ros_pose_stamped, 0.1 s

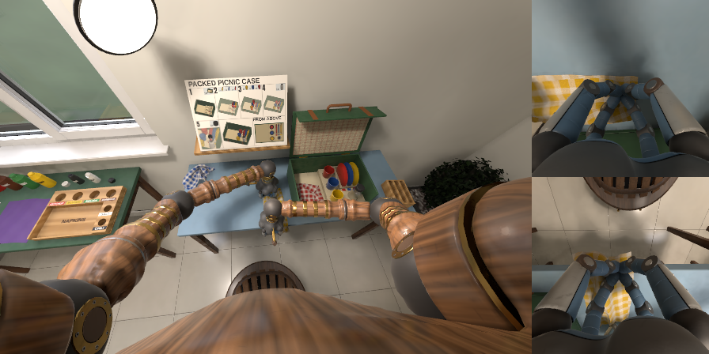R 386 -75 29, 0 1 -100, 73 68 0, 4, tips 0 -13 175, 9 -2 172, -3 10 173, -12 -1 174. L 605 -82 29, 5 0 -100, 73 68 4, 4, tips 0 13 175, 8 1 172, 1 -10 173, -13 0 174. Base. Camera 106 -11 1005, 53 -7 -84, -13 -99 0
right_pose: {position: {x: 0.3863, y: -0.0750, z: 0.0286}, orientation: {x: -0.400, y: -0.917, z: -0.003, w: 0.001}}
right_gripper: {position: 0.0038}
right_thumb: {thumb_x: 0.0000, thumb_y: -0.0131, thumb_z: 0.1745}
right_index: {index_x: 0.0095, index_y: -0.0023, index_z: 0.1724}
right_middle: {middle_x: -0.0035, middle_y: 0.0103, middle_z: 0.1726}
right_ring: {ring_x: -0.0122, ring_y: -0.0006, ring_z: 0.1736}
left_pose: {position: {x: 0.6052, y: -0.0818, z: 0.0285}, orientation: {x: 0.399, y: 0.917, z: 0.010, w: 0.023}}
left_gripper: {position: 0.0036}
left_thumb: {thumb_x: 0.0000, thumb_y: 0.0128, thumb_z: 0.1749}
left_index: {index_x: 0.0083, index_y: 0.0014, index_z: 0.1722}
left_middle: {middle_x: 0.0008, middle_y: -0.0104, middle_z: 0.1729}
left_ring: {ring_x: -0.0131, ring_y: 0.0005, ring_z: 0.1745}
base: {forward: 0.0000, left: 0.0000, turn_left: 0.000}

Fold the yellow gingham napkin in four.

right_gripper: {position: 0.0279}
right_thumb: {thumb_x: 0.0000, thumb_y: -0.0257, thumb_z: 0.1785}
right_index: {index_x: 0.0257, index_y: 0.0001, index_z: 0.1785}
right_middle: {middle_x: 0.0001, middle_y: 0.0254, middle_z: 0.1786}
right_ring: {ring_x: -0.0253, ring_y: 0.0004, ring_z: 0.1786}
left_pose: {position: {x: 0.6052, y: -0.0818, z: 0.0286}, orientation: {x: 0.399, y: 0.917, z: 0.010, w: 0.023}}
left_gripper: {position: 0.0276}
left_thumb: {thumb_x: 0.0000, thumb_y: 0.0254, thumb_z: 0.1789}
left_index: {index_x: 0.0259, index_y: 0.0004, index_z: 0.1787}
left_middle: {middle_x: -0.0003, middle_y: -0.0254, middle_z: 0.1789}
left_ring: {ring_x: -0.0252, ring_y: 0.0004, ring_z: 0.1785}
base: {forward: -0.0001, left: 0.0001, turn_left: 0.000}
